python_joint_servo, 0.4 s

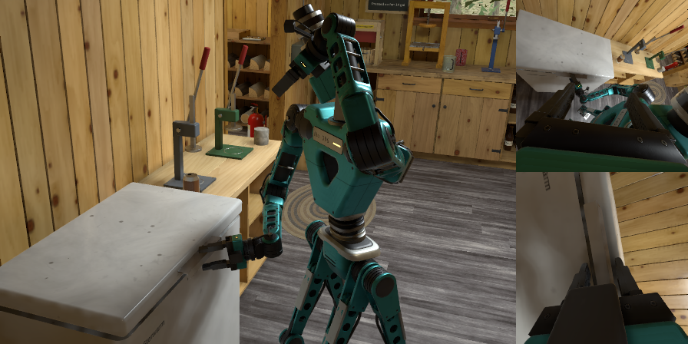R joints 7 22 -64 99 -65 -81 10, 426 -135 820, 93 -33 -17, 13 -13 98, 48. L joints 117 39 -44 111 -55 88 47, 258 52 1386, 19 -71 -67, -80 -51 31, 94. Torso joints 227. Camera 925 1276 1663, -40 -84 -35, -90 43 1
right.servo_j([0.127, 0.378, -1.113, 1.734, -1.133, -1.420, 0.175])
right.gripper.move(0.048)
left.servo_j([2.046, 0.685, -0.766, 1.939, -0.952, 1.530, 0.821])
left.gripper.move(0.094)
torso.move(0.227)

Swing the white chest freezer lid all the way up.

right.servo_j([0.133, 0.388, -1.103, 1.740, -1.122, -1.410, 0.171])
right.gripper.move(0.038)
